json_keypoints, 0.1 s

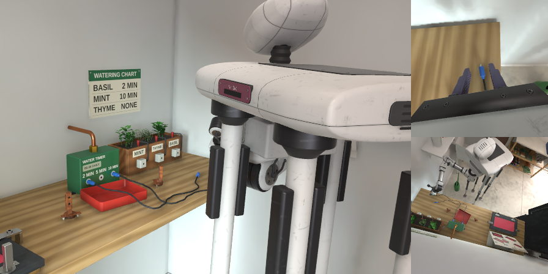R 783 -181 65, 43 -43 -79, -70 -71 0, 41. Base. Camera -657 545 554, 89 -38 -23, -38 -92 5
{"arm": {"points": [731.8, -128.9, 160.8, 805.0, -158.8, 65.4, 761.7, -202.2, 65.6]}, "base": [0.0, 0.0, 0.000]}

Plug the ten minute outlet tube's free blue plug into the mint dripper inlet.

{"arm": {"points": [732.8, -129.8, 136.3, 801.9, -164.0, 40.9, 766.1, -199.6, 41.0]}, "base": [-0.1, 0.0, 0.000]}
